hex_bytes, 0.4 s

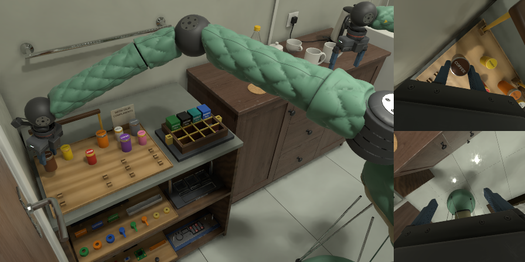R 625 591 1139, 0 100 0, 97 0 26, 110. L -485 757 740, -21 98 7, 34 0 94, 41. Base. Camera 1609, 2 65 76, 100 -3 0

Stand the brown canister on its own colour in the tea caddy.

7FC8077FE8008008000006FE9B84C0800800800ADE800800800
